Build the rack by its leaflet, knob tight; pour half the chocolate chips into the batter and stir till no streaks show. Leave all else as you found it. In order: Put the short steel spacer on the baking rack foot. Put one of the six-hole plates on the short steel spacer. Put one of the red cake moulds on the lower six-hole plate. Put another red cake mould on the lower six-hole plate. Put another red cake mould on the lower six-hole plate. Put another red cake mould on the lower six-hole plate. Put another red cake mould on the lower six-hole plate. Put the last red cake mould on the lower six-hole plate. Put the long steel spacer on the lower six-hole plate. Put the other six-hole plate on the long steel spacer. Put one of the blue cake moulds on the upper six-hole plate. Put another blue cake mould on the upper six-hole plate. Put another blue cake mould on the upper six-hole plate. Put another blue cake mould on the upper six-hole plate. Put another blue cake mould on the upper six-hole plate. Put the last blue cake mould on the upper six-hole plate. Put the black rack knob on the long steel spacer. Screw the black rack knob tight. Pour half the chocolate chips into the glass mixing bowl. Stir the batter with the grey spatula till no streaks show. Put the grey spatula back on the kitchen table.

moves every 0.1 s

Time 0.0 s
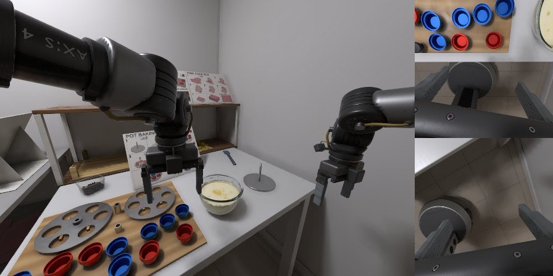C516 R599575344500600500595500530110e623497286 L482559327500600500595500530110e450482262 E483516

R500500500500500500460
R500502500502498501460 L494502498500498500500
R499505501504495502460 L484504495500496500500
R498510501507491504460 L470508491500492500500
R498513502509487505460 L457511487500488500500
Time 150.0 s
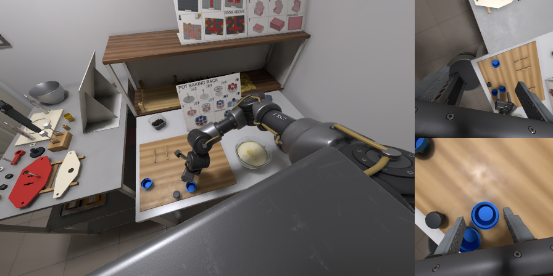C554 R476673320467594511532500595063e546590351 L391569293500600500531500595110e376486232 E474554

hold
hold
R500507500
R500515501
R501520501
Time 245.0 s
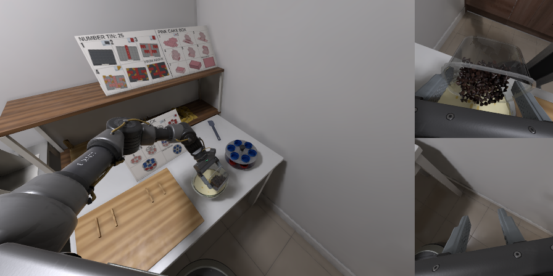C543 R692633281508582556599500485046e657551193 L516655342556565450434500425097e434576337 E509543

hold
hold
hold
hold
hold
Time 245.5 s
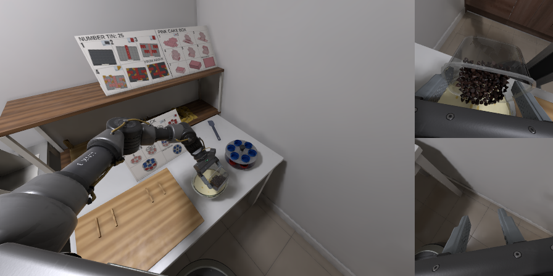C543 R692633281508582556599500485046e657551193 L516654342556565450434500425097e434576337 E509543

hold
hold
hold
hold
hold
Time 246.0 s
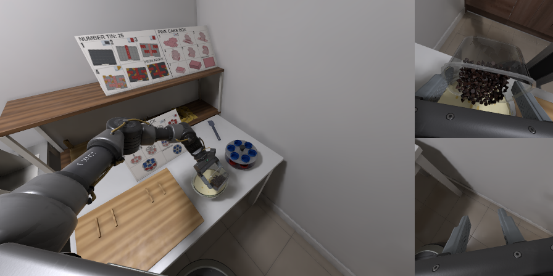C543 R692633281508582556599500485046e657551193 L516654342556565450434500425097e434576337 E509543

hold
hold
hold
hold
hold
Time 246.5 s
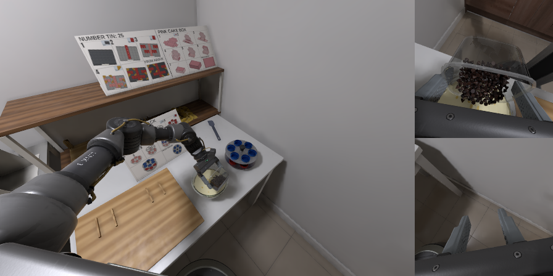C543 R692633281508582556599500485046e657551193 L516655342556565450434500425097e434576337 E509543

hold
hold
hold
hold
hold
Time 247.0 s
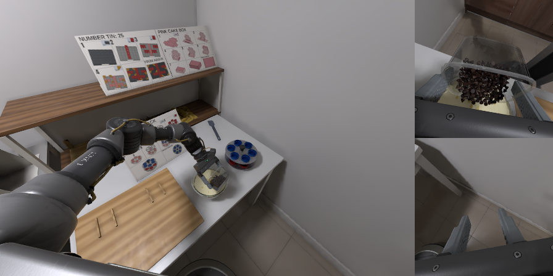C543 R692633281508582556599500485046e657551193 L516655342556565450434500425097e434576337 E509543

hold
hold
hold
hold
hold
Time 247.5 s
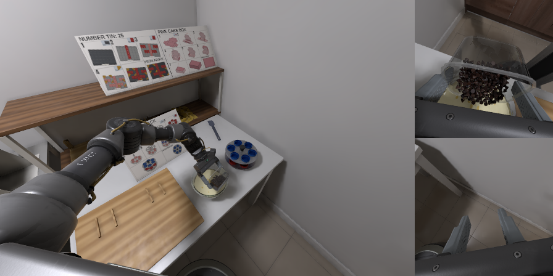C543 R692633281508582556599500485046e657551193 L516655342556565450434500425097e434576337 E509543

hold
hold
hold
hold
hold
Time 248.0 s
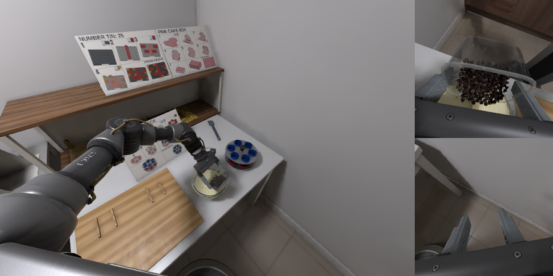C543 R692633281508582556599500485046e657551193 L516655342556565450434500425097e434576337 E509543

hold
hold
hold
hold
hold
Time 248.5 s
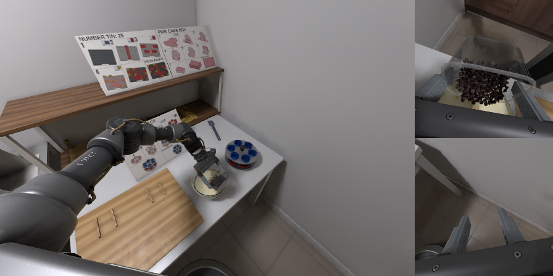C543 R692633281508582556599500485046e657551193 L516655342556565450434500425097e434576337 E509543

L499498501497500496500
L498497502494500492500
L497497503491500490500
L497497502492500491500
L499499500498500498500
